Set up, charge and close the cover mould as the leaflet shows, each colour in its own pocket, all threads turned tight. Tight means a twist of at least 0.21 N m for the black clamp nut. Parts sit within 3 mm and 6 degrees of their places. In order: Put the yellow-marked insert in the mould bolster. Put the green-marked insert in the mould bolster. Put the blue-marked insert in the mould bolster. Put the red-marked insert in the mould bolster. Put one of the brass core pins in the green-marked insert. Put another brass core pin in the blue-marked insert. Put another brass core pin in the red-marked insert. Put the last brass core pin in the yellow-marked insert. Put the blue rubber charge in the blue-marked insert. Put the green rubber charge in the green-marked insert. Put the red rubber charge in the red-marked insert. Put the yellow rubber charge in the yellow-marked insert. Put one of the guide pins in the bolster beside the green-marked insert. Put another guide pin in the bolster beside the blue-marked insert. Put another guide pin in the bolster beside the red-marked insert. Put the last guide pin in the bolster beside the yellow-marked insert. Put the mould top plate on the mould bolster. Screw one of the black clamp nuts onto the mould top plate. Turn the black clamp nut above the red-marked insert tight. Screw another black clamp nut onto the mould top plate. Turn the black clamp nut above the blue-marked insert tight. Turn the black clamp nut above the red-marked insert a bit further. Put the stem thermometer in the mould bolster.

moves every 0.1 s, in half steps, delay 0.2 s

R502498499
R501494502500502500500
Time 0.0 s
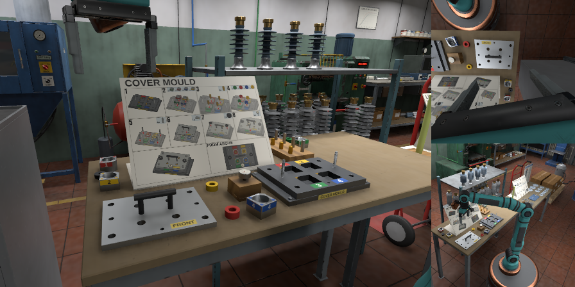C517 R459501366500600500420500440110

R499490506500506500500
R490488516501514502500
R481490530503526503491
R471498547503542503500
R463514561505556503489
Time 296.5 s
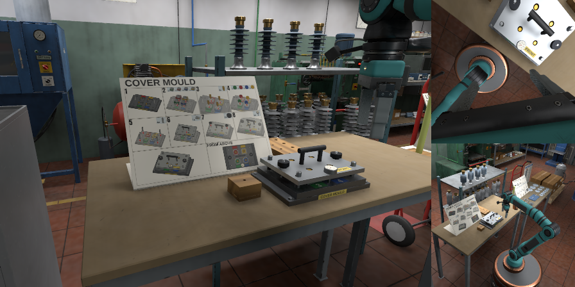C517 R577527376500600500529500596110

R500498498
hold
hold
hold
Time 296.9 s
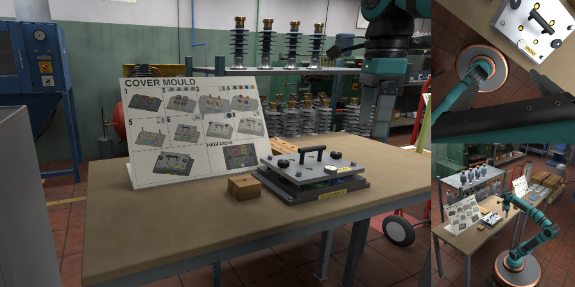C517 R577526376500600500529500596110

hold
hold
hold
hold
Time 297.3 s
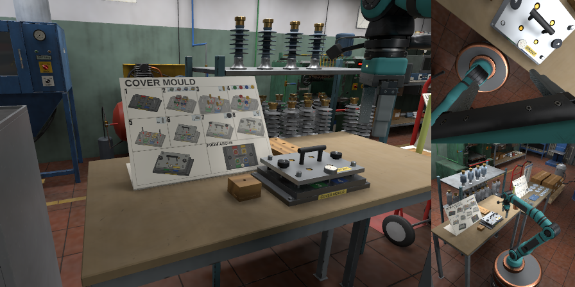C517 R577526376500600500529500596110

done
